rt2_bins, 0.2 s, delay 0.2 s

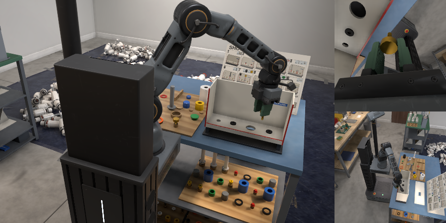R 303 -378 187, -1 1 -100, -72 -70 0, 27. Base. Camera -730 -365 701, 83 29 -48, 35 -94 3

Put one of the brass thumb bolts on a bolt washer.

0 149 119 107 128 128 127 213 128 128 128
